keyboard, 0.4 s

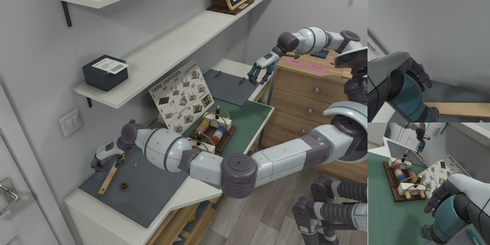R 401 820 1366, -17 98 -6, -93 -18 -32, 28, tips 21 34 153, 30 82 155, 6 82 154. L -344 963 890, -12 99 11, 97 9 23, 46, tips 21 -24 153, 30 -90 155, 6 -91 154. Base. Camera 1034, 0 63 78, 100 1 0

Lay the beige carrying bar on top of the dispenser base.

L> d6 r4 w12 k5 e15 l3 x4 thumb 0 -1 0 middle 0 2 0
